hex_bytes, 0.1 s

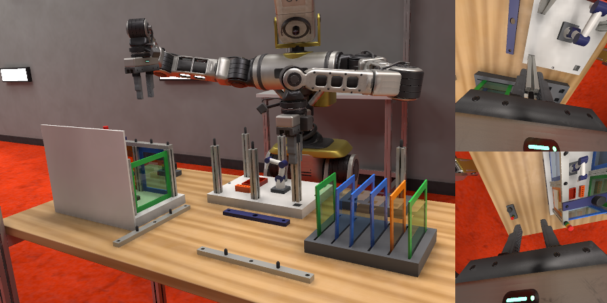R -280 162 1499, 0 100 0, -56 0 -83, 39. L 156 318 1165, 0 100 0, 56 0 83, 20. Base. Camera 477, -2 24 97, 100 7 0

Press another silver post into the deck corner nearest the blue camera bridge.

800800800800800800A557FC7FC817800800800FFF800800800
